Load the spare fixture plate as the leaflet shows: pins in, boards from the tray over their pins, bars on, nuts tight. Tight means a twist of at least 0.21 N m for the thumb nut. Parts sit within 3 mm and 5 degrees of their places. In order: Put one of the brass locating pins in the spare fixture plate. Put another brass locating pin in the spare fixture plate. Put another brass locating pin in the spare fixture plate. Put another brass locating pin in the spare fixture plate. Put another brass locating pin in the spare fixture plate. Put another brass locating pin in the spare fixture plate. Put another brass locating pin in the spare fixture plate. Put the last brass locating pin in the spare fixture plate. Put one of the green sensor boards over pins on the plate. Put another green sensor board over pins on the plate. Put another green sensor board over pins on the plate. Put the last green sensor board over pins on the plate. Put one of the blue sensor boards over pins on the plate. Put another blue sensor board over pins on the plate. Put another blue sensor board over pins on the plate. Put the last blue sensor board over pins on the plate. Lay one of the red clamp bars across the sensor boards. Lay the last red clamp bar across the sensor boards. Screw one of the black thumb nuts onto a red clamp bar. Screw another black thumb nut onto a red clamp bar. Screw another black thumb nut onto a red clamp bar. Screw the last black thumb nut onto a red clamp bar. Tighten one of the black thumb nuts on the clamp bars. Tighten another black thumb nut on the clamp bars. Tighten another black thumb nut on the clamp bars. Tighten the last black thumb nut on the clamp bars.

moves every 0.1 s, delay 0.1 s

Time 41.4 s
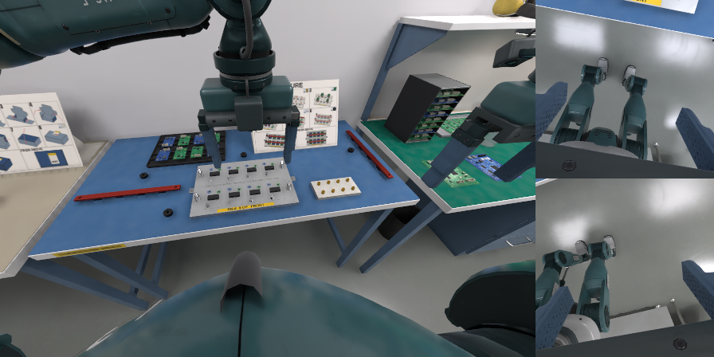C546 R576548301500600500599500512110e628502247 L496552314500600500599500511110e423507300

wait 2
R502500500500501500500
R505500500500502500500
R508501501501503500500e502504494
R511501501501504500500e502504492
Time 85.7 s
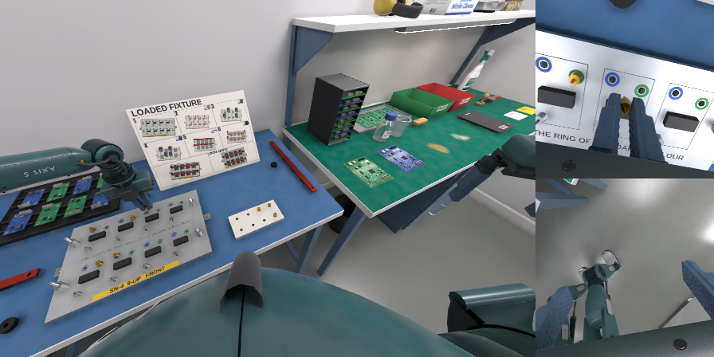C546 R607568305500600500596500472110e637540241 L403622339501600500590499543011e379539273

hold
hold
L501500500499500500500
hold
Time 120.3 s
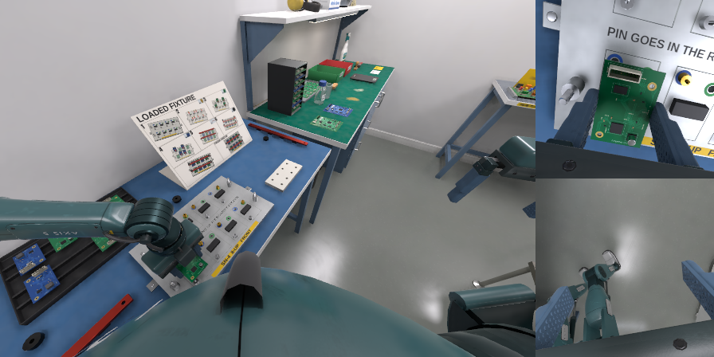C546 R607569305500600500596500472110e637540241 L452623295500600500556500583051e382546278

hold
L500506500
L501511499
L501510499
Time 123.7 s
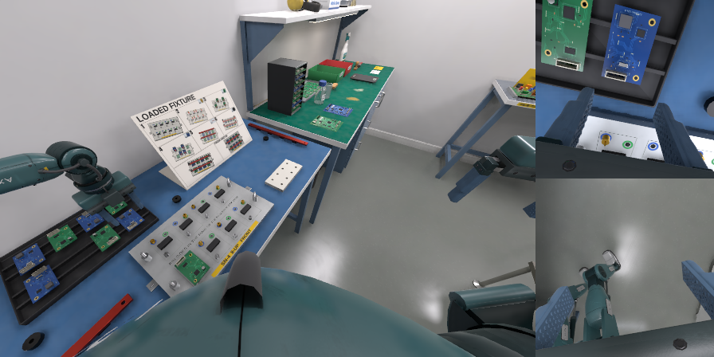C546 R607569305500600500596500472110e637540241 L395616330500600500555500583061e373540262

L448507533501499500500
L451509532
L462514524
L476516516
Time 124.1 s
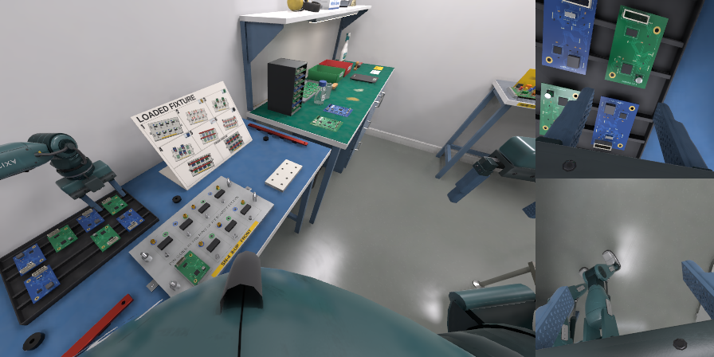C546 R607569305500600500596500472110e637540241 L372619344501600500554499584061e378542272

L489511509
hold
L500501500
hold
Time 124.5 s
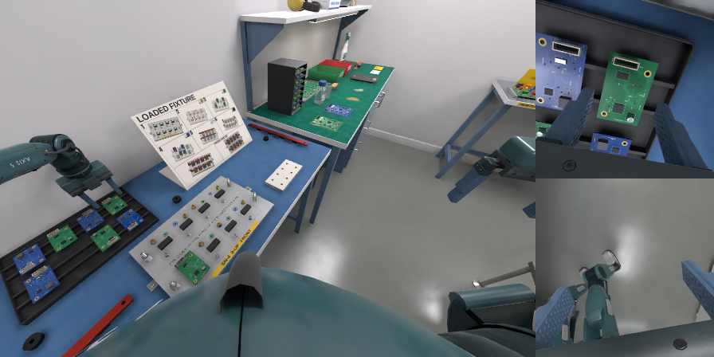C546 R607569305500600500596500472110e637540241 L365623349501600500555499584061e383546278

hold
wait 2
L501500501
hold
hold
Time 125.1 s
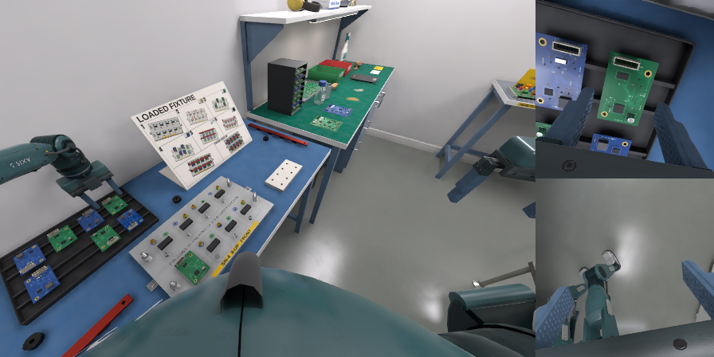C546 R607569305500600500596500472110e637540241 L365623349500600501555499584061e383546278

hold
L500511500499501500500
L500522500
L500521500500501500500
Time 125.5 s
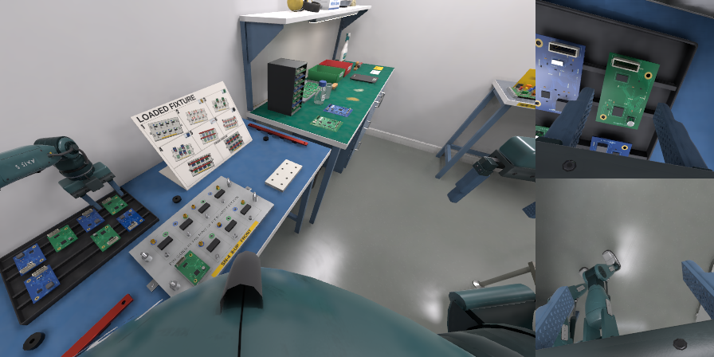C546 R607569305500600500596500472110e637540241 L366626349500600500555500583061e383547279

L499514500
L500508500
L500504500500500501460
L500502500500500500460
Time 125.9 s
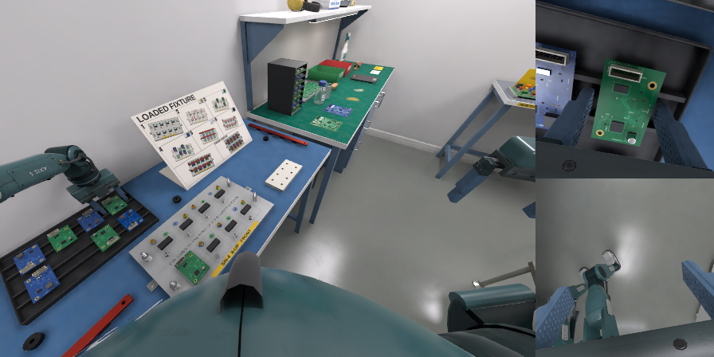C546 R607569305500600500596500472110e637540241 L365632349500600500556500583061e386551281

L500501500500500500460
L500500500500500500460
L501498500500500500490
L506491501500500500490
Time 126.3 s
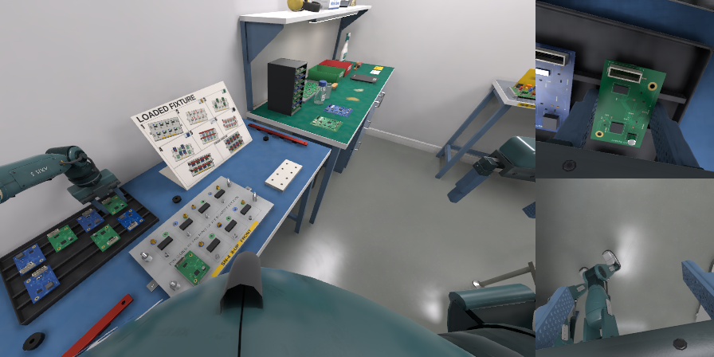C546 R607569305500600500596500472110e637540241 L366632349500600500556500583051e386551281

L515483502500500500490
L535481504
L553485506
L562489507
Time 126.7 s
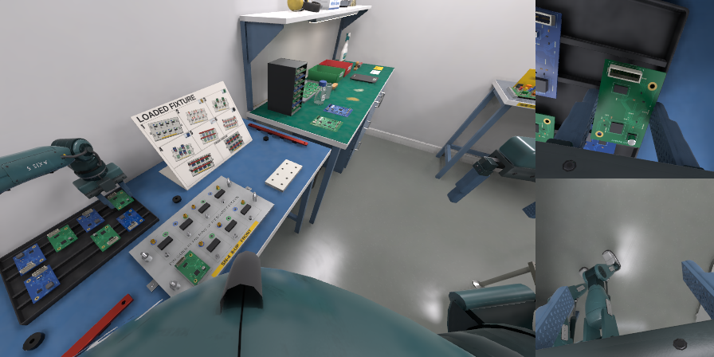C546 R607569305500600500596500472110e637540241 L377626350500600500556500583051e383547279

L564491508e508491512
L563493508e512490515
L564494508
L564495508
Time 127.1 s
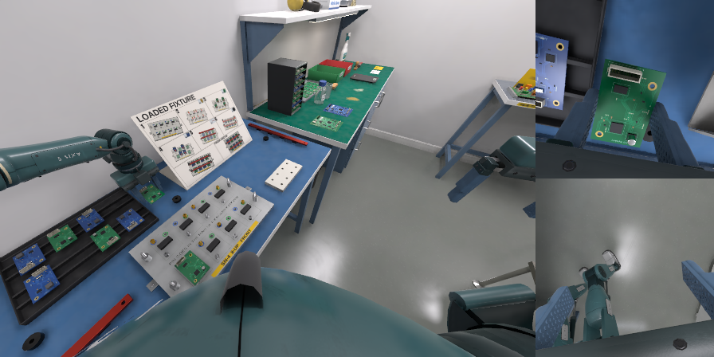C546 R607569305500600500596500472110e637540241 L404622353500600500556500583051e386543283

L565496508
L564498507500500500500
L564500507
L564502507
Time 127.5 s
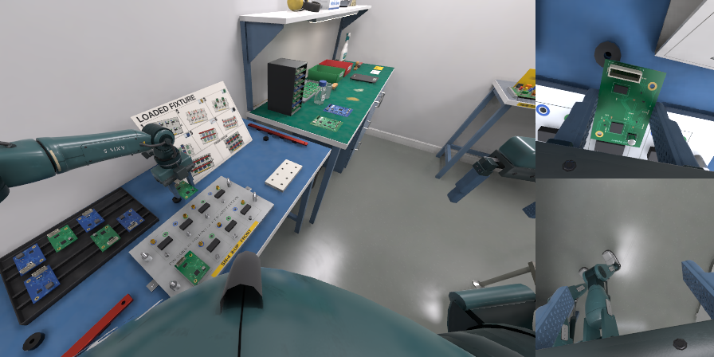C546 R607569305500600500596500472110e637540241 L433621357500600500556500583051e396542293

L561504507
L546509506
L529513503
L513509501
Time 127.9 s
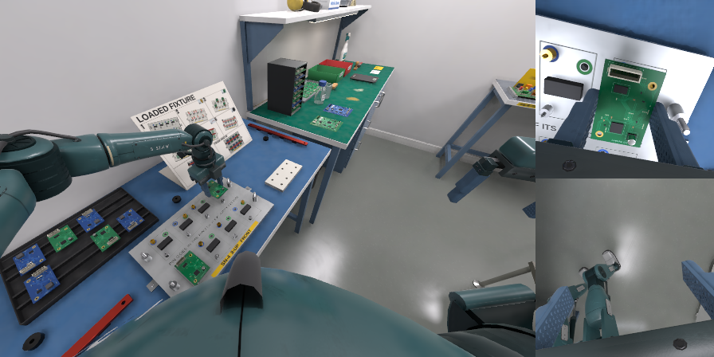C546 R607569305500600500596500472110e636540241 L456624360500600500556501583051e411545302

hold
L500500500
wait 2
L499503501500499500500
L499505501
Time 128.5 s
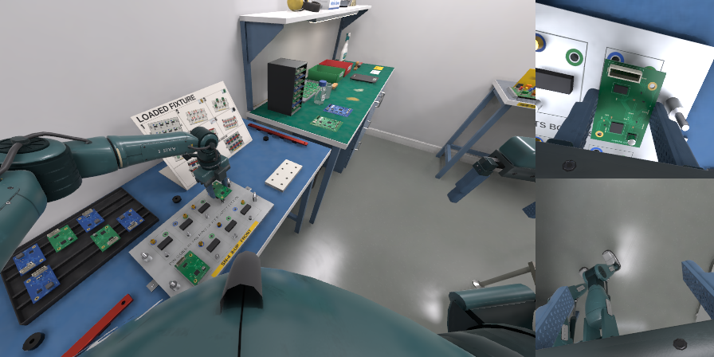C546 R607569305500600500596500472110e637540241 L458625360500600500556500583051e414547304

L500506501
L500505501
L500504500
L500503500
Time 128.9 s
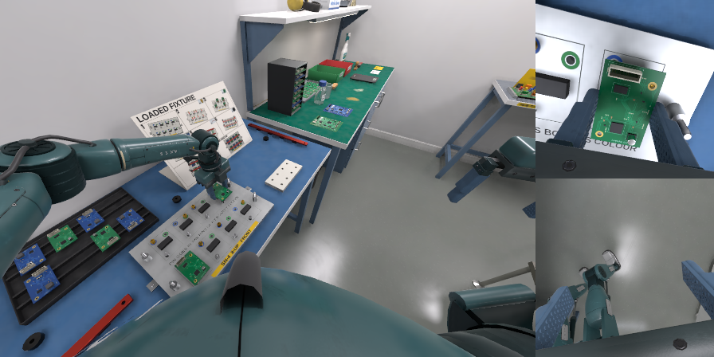C546 R607569305500600500596500472110e637540241 L458628360500600500555500584051e415548304

L500502500
hold
hold
hold
L500502501
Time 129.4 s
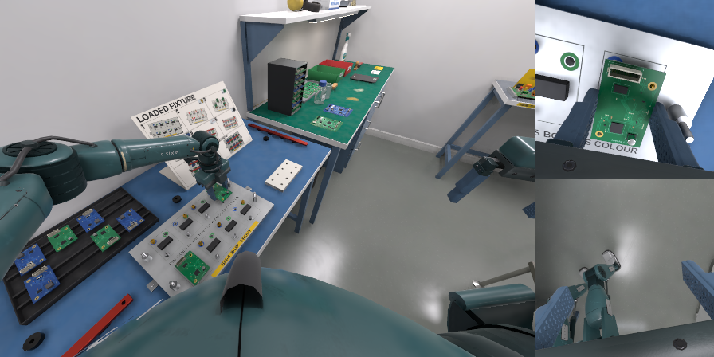C546 R607569305500600500596500472110e637540241 L458628360500600500555500583051e415548304

L500503501
hold
L500502500
hold
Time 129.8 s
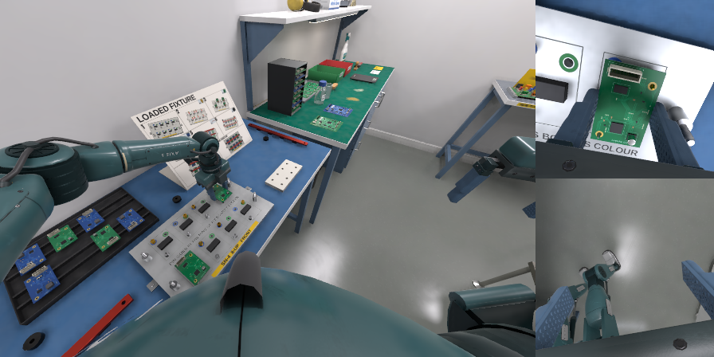C546 R607569305500600500596500472110e637540241 L458629360500600500555500583051e415549304

L500501500500500500514
L500501500500500500507
hold
L500500500
